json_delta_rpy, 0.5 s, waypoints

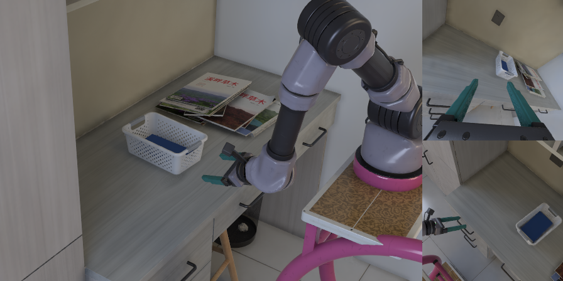R 599 136 236, 82 -33 -46, -11 -89 45, 66. Camera -132 1379 1199, 44 -73 -52, -84 -54 5

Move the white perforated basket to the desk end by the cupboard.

{"arm": {"position": {"x": 107.4, "y": -56.6, "z": -22.3}, "rotation": {"roll": 2.0, "pitch": 4.1, "yaw": -3.6}, "grip": 0.76}}
